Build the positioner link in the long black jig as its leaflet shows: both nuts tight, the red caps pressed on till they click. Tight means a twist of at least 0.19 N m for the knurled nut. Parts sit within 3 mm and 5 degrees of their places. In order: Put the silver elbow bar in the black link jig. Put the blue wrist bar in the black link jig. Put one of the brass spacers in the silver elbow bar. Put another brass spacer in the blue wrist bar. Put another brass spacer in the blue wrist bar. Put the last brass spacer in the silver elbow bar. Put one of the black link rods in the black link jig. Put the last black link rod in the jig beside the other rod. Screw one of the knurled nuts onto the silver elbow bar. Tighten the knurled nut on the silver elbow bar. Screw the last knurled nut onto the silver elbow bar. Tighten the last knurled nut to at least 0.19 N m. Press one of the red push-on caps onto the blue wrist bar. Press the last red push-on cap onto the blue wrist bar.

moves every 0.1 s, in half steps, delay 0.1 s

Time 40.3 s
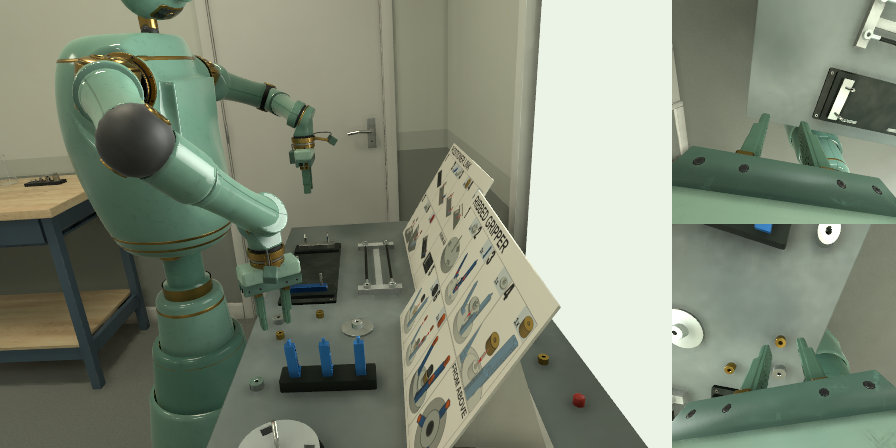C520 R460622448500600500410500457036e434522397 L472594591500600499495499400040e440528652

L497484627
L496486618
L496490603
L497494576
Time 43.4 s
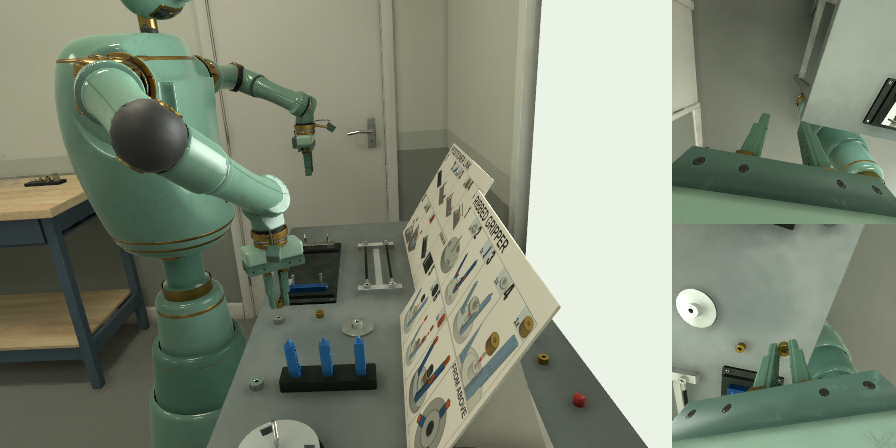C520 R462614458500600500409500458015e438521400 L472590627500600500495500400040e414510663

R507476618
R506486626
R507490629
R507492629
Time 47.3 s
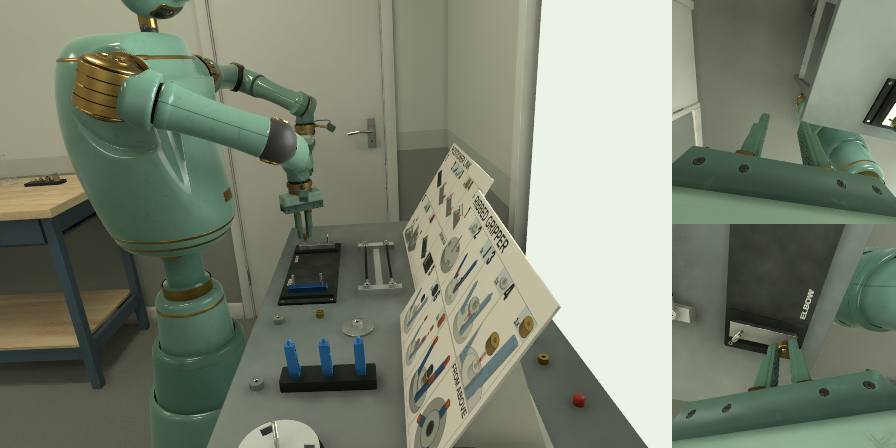C520 R469619556500600500409500458015e465540487 L472591627500600500495500400040e414510663

R501512498
R500510500
R501510498
R501510498
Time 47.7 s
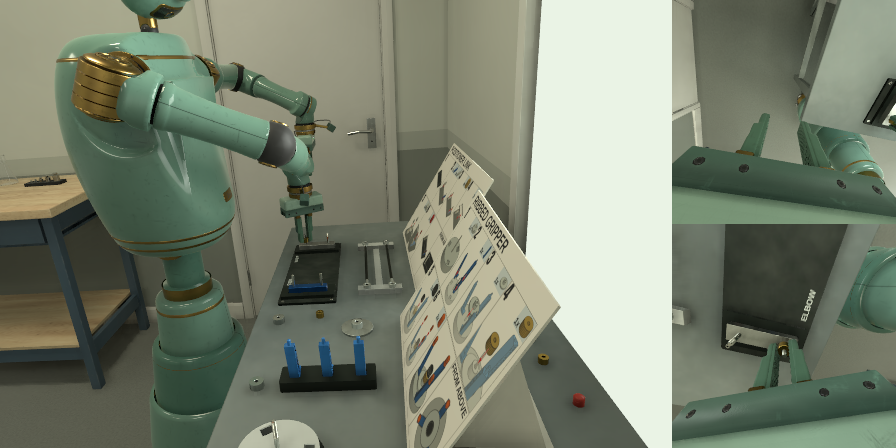C520 R469621556500600500409500458015e465541488 L472591627500600500495500400040e414510663

R501510498
R501508498
hold
hold
R500500500
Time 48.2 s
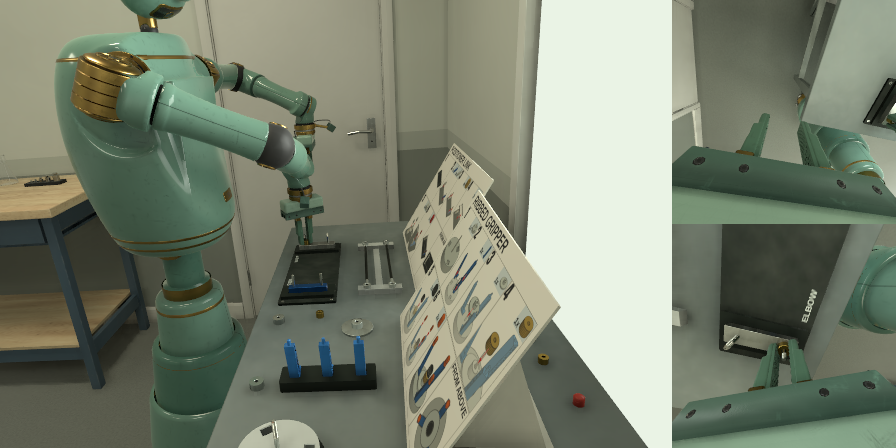C520 R469623556500600500409500458015e464542488 L472591627500600500495500400040e414510663

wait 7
R500500500500500500521
hold
hold
hold
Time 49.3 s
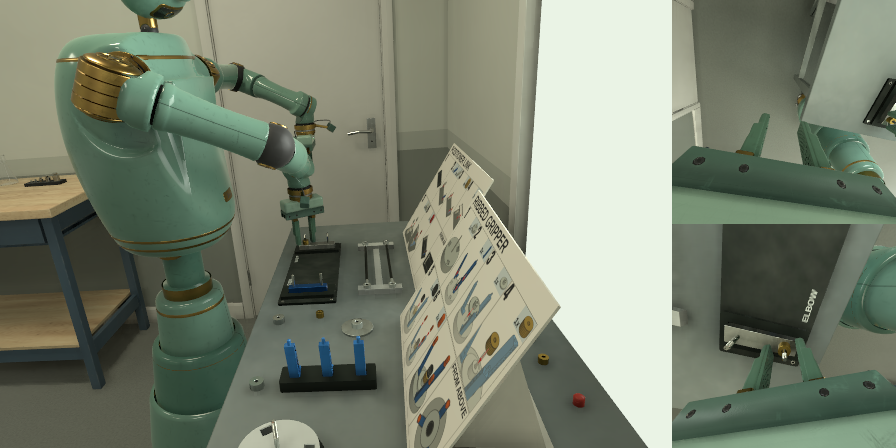C520 R469623556500600500409500458036e464542488 L472591627500600500495500400040e414510663

R498498499
hold
hold
R501488498
R501474496
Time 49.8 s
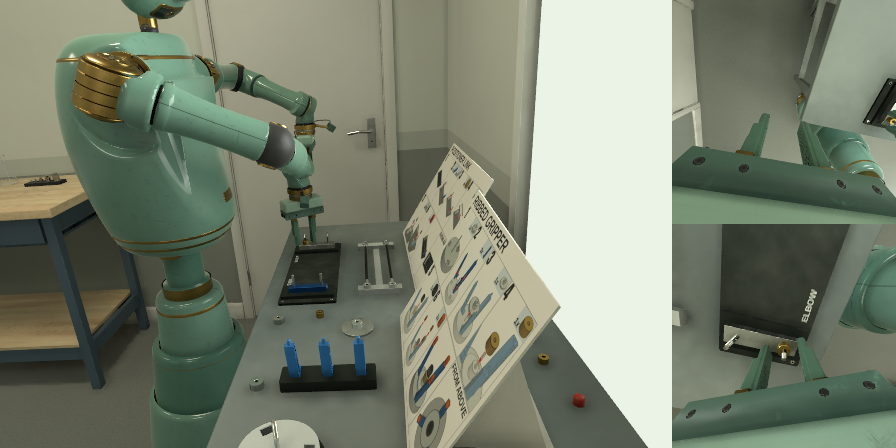C520 R468623556500600500409500458036e464542488 L472591627500600500495500400040e414510663

R501448492
R502422484
R503410463
R507414441
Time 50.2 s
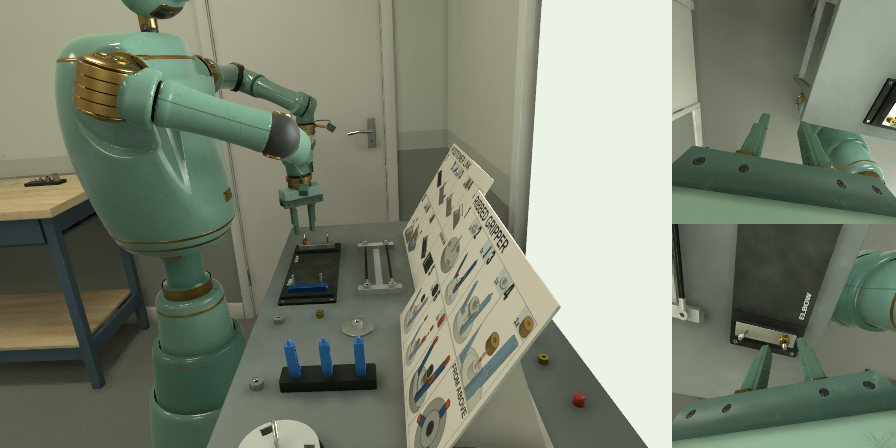C520 R469612554501600500409501458036e468535484 L472591627500600500495500400040e414510663

R511434414
R514458394e517470393
R516480378e504482380
R518494368
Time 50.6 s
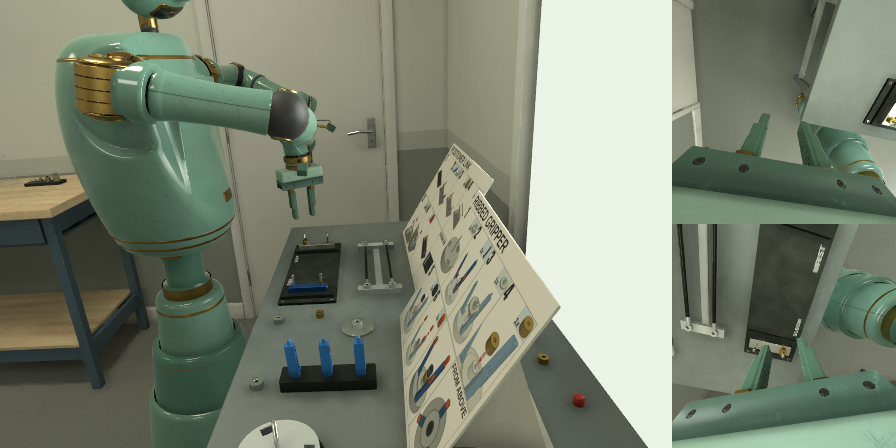C520 R471597537501600501409501458036e474525466 L472591627500600500495500400040e414510663

R517500363
R517502363
R517500363
R515502363
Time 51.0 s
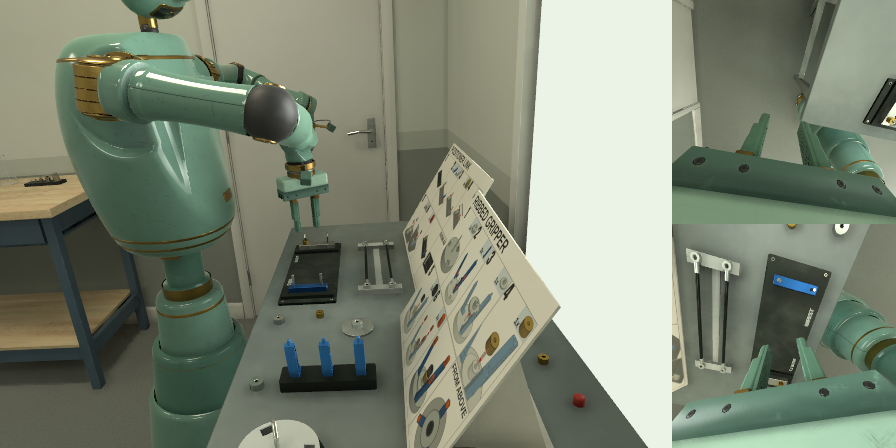C520 R475596508501600501409501458036e470521438 L472591627500600500495500400040e414510663

R515510369
R513524379
R513548398
R509572420
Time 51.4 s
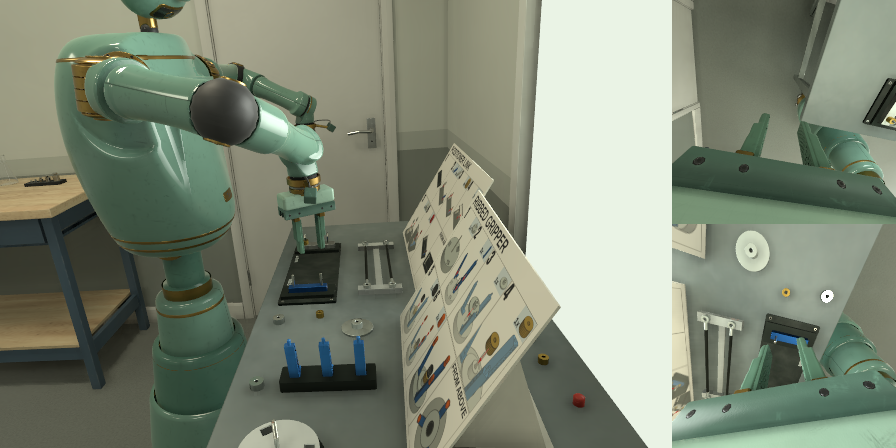C520 R478599480500600501409500458036e457517415 L472591627500600500495500400040e414510663

R505584446
R504582467498500499500
R502562484
R500536496
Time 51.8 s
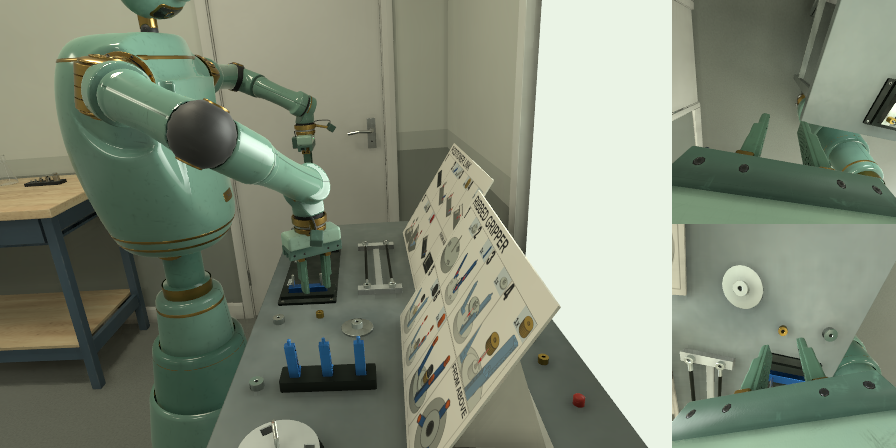C520 R480616467499600500409500458036e452525411 L472591627500600500495500400040e414510663

R498514499
hold
R500500500
hold
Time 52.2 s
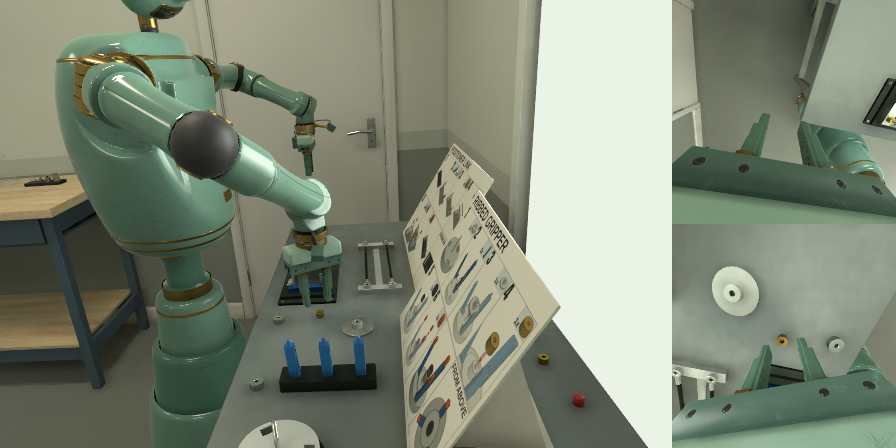C520 R480621466500600500409500458036e452527412 L472591627500600500495500400040e414510663

hold
hold
R499506502
R501516503
R503528503
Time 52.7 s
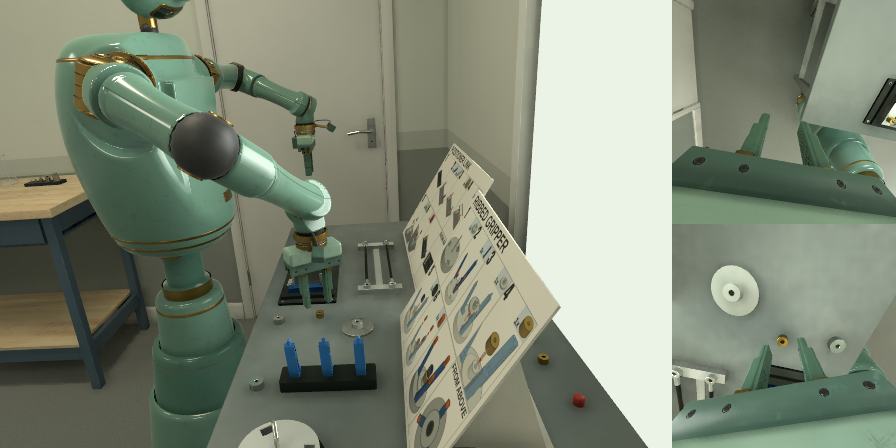C520 R480622467500600500409500458036e452528412 L472591627500600500495500400040e414510663

R503534503
R501528503
R500518500
R498508499
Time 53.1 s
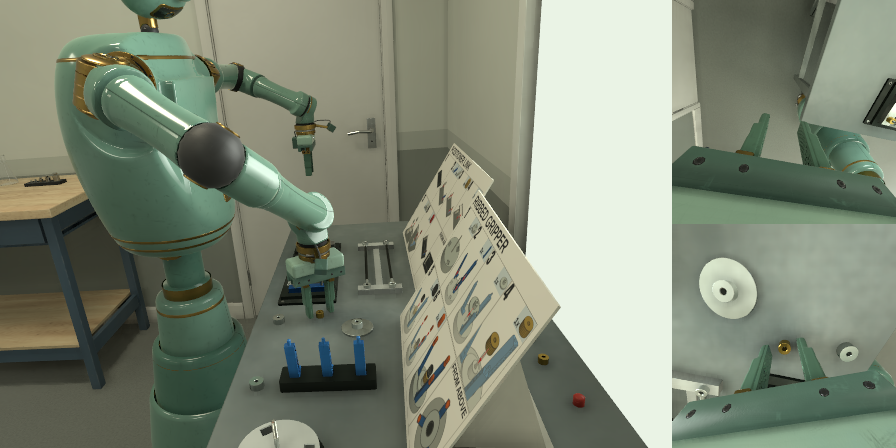C520 R481629467500600500409500458036e452532415 L472591627500600500495500400040e414510663

hold
hold
R500500500500500500464
hold
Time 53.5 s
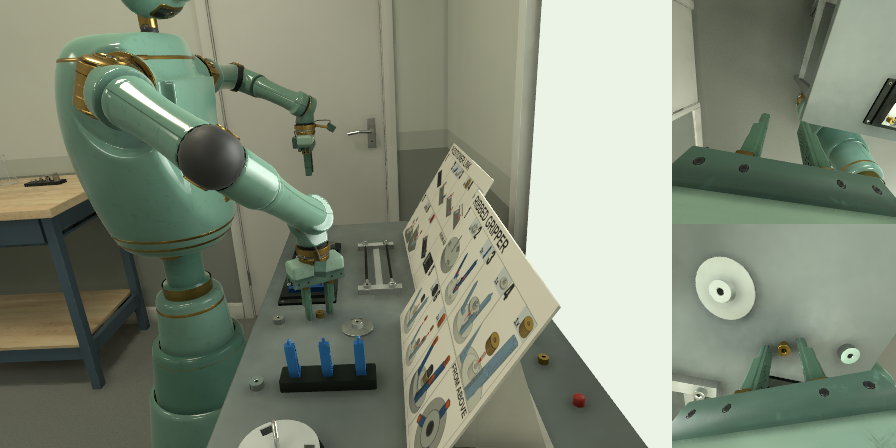C520 R481629467500600500409500458036e452532415 L472591627500600500495500400040e414510663

hold
hold
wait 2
R500484500
R497468503
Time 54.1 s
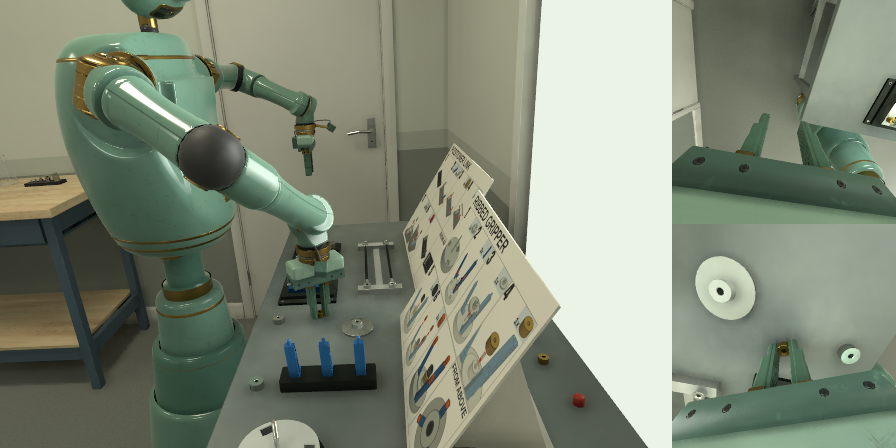C520 R481629467500600500409500458015e452532415 L472591627500600500495500400040e414510663

R489450519
R477436538
R461432564
R447438585
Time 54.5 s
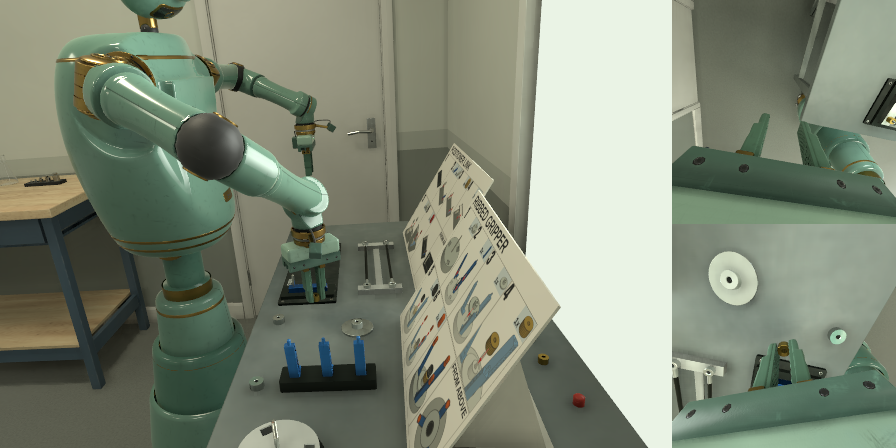C520 R478619471500600500409500458015e453527414 L472591627500600500495500400040e414510663

R448456583
R456476571
R472494547
R485506522
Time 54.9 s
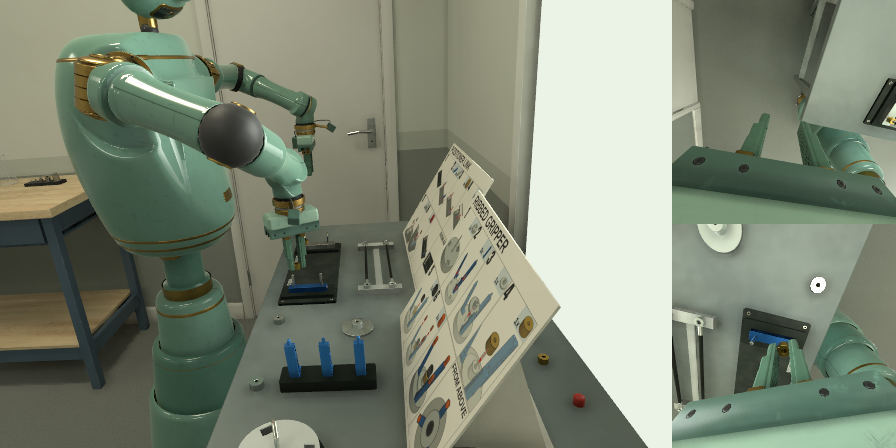C520 R468609488500600500409500458015e460526422 L472591627500600500495500400040e414510663

R493506508
hold
hold
hold
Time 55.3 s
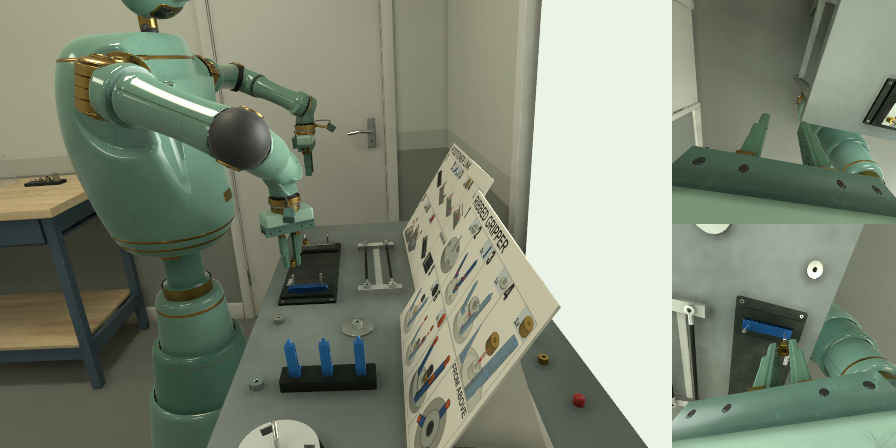C520 R466610491500600500409500458015e461528424 L472591627500600500495500400040e414510663

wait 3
R500502500
R498506499
R496510500
R497510501
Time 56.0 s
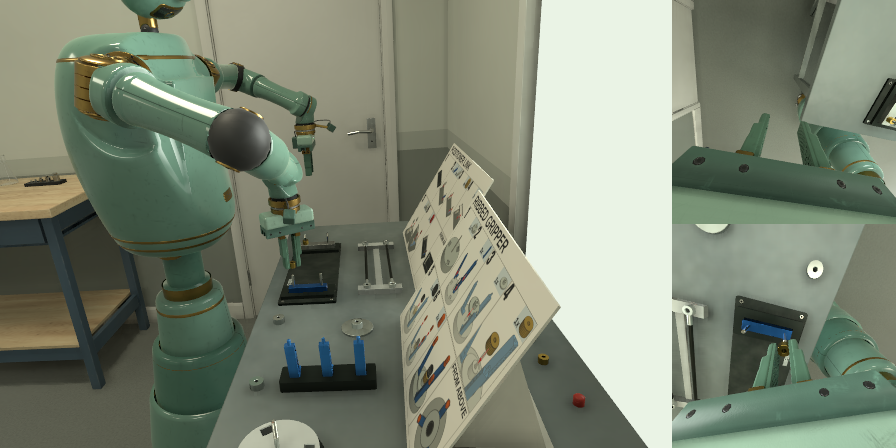C520 R466611491500600500409500458015e461528424 L472591627500600500495500400040e414510663

R497510501
R497510501
R498512499
R498512499
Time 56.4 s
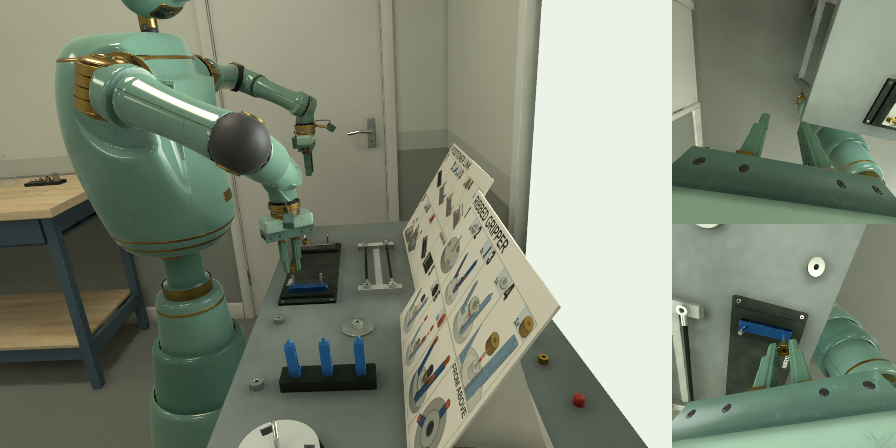C520 R465613492500600500409500458015e461530425 L472591627500600500495500400040e414510663

R500510500
R500510500
R500510500
R498510499
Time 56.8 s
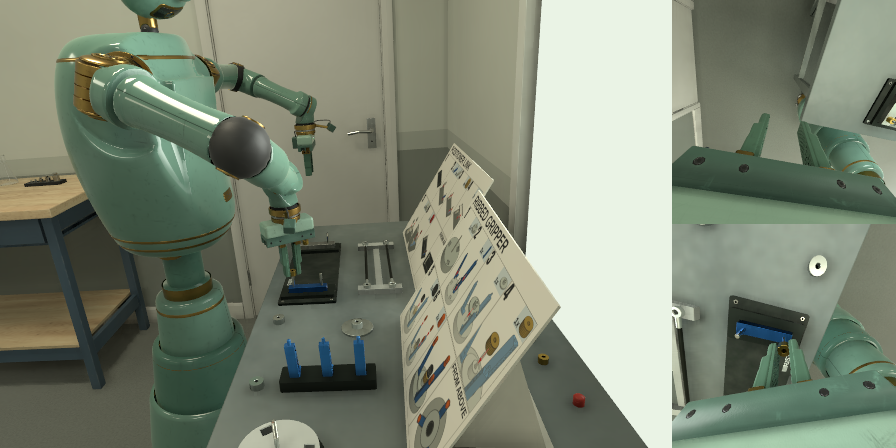C520 R465616492500600500409500458015e461531425 L472591627500600500495500400040e414510663

R498510499
R500510500
R500510500
R500510500
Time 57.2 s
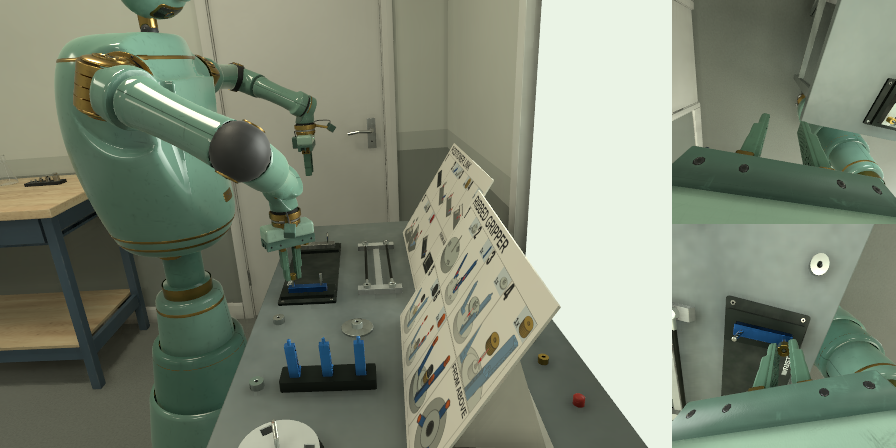C520 R465619492500600500409500458015e460533426 L472591627500600500495500400040e414510663

R500510500
R500510500
R499512497
R499512497
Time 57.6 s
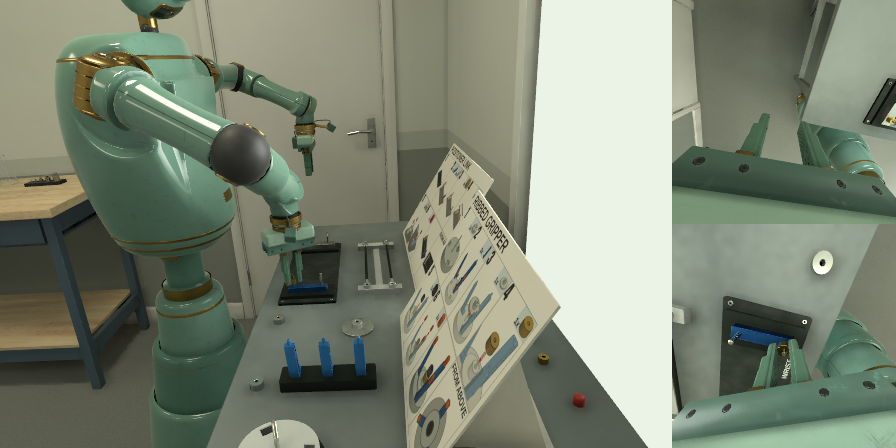C520 R465621492500600500409500458015e460534426 L472591627500600500495500400040e414510663

R500510500
R500508500
hold
hold
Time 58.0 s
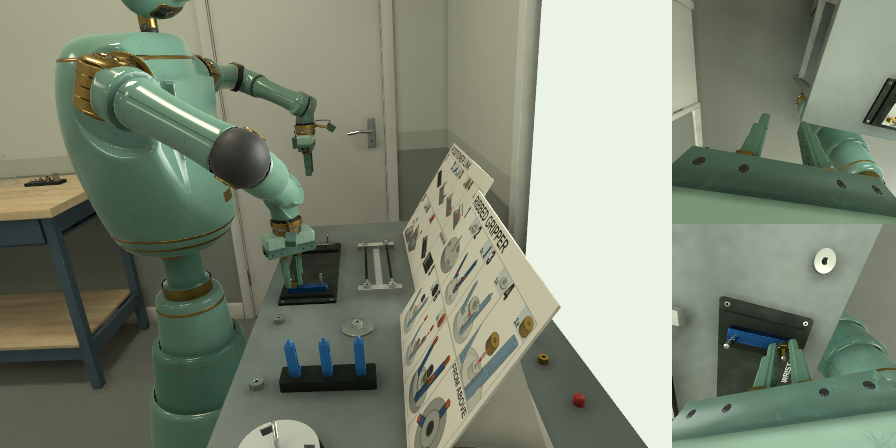C520 R465623492500600500409500458015e460536427 L472591627500600500495500400040e414510663

R501502498500500500521
hold
hold
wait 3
R498486499
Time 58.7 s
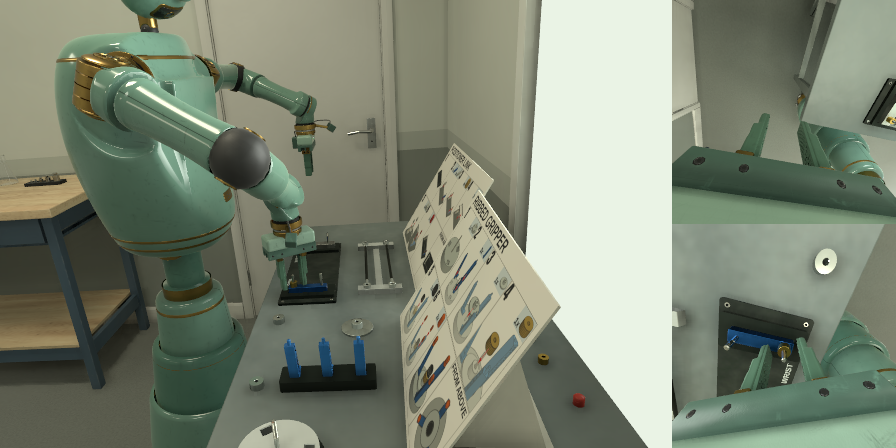C520 R465623491500600500409500458036e460536427 L472591627500600500495500400040e414510663

R499470502
R499450502
R500436500
R500444500
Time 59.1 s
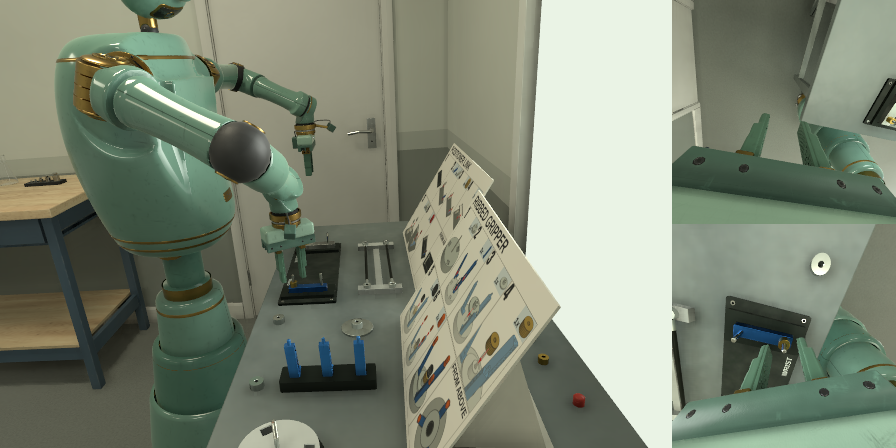C520 R465617492500600500409500458036e461532426 L472591627500600500495500400040e414510663

R500460500
R500480500
R498494499
hold
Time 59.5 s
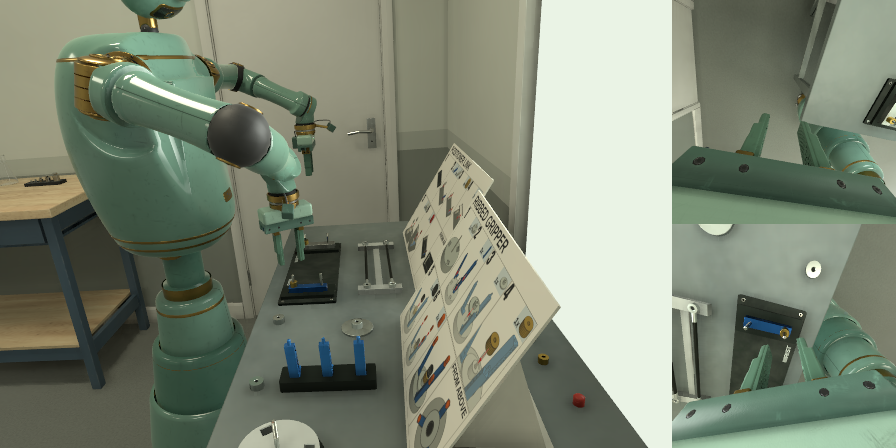C520 R465608491500600500409500458036e461527424 L472591627500600500495500400040e414510663

hold
hold
B499497505
B499492513
B498486523
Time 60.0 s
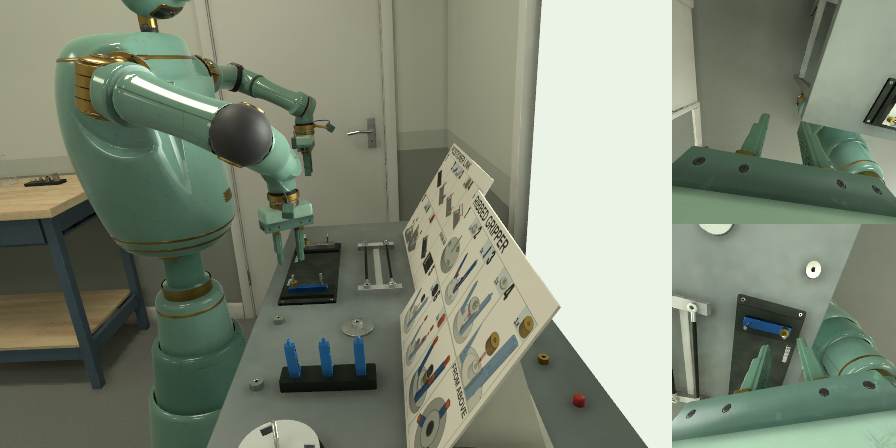C520 R465608492500600500410500457036e462527424 L470591627500600500496500400040e413510663

B497480532
B496475540
B495470549
B495465556
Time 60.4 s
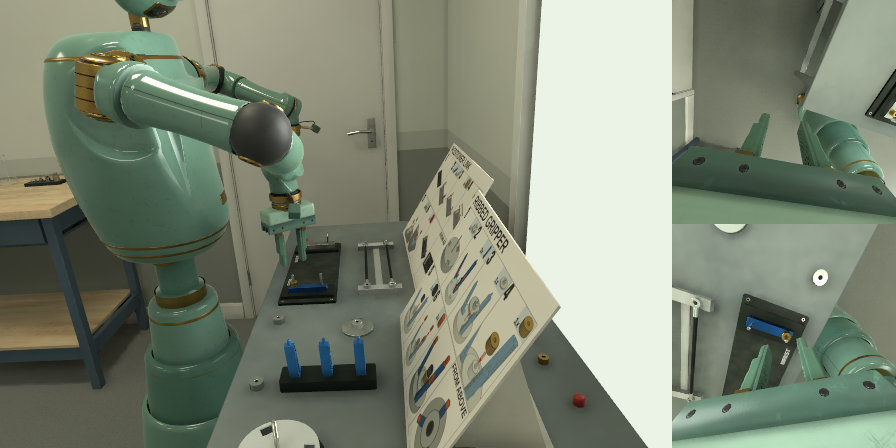C520 R467608490500600500415500447036e470527423 L457591625500600500507500400040e399510656

B495461562
B495458568
B494455573
B494453577
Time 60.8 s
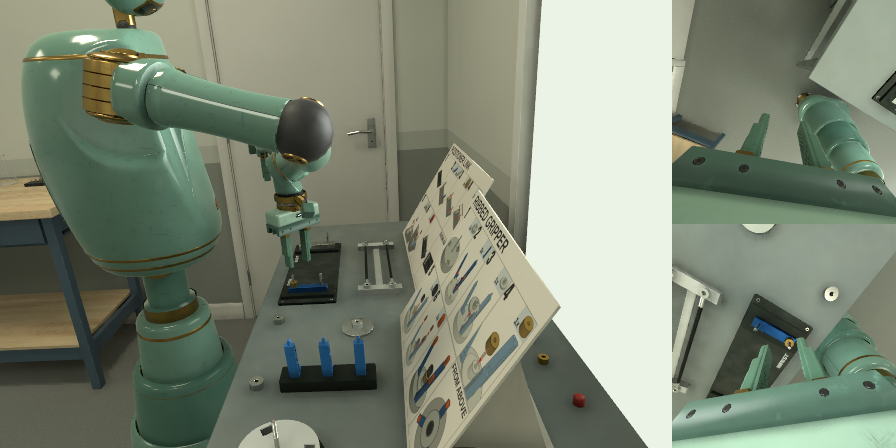C520 R470608488500600500427500432036e485527422 L434591619500600500527500404040e372510638

B494451579
B494450580
B494451580
B494451578
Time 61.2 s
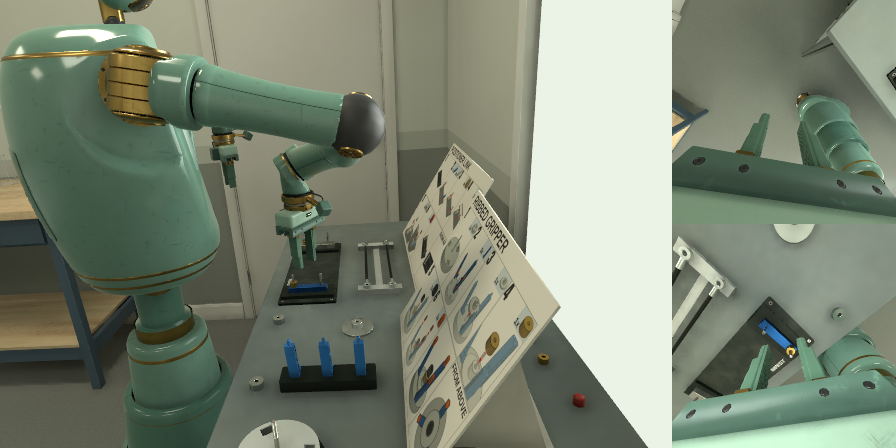C520 R474608486500600500446500416036e505527426 L407591604500600500549500413040e343510609

B494452576
B495455573
B495458568
B495461563
